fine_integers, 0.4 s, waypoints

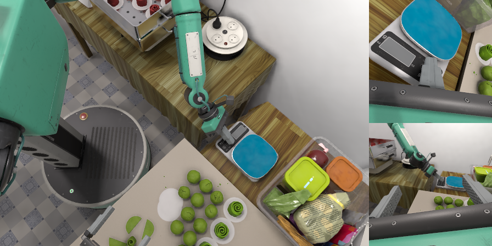R 359 -364 246, 57 82 -7, 81 -54 22, 110. L 659 -82 32, 60 -54 -59, -40 -84 36, 0. Camera 499 -357 906, 0 36 -93, 100 1 0
35948,-36397,24626,-16537,-11194,-17352,11000,65917,-8198,3231,23950,-3218,10201,0

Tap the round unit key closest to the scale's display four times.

35737,-36332,24698,-16531,-11218,-17374,11000,65716,-8102,1513,24015,-3239,10124,36
